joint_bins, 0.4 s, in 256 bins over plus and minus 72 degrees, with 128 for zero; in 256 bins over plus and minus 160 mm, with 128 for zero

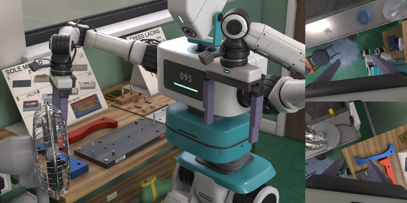R joints 115 63 -99 114 -80 96 -108, 421 -299 212, 10 -4 -99, -36 -93 0, 93. L joints 144 65 -100 114 -51 115 -124, 301 301 359, 0 0 -100, 0 -100 0, 128. Torso joints 337. Base. Camera 1183 1007 887, -62 -69 -38, -74 67 -1

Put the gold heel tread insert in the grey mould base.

123 143 125 128 112 126 139 185 128 128 128 128 128 128 128 255 128 128 128 128
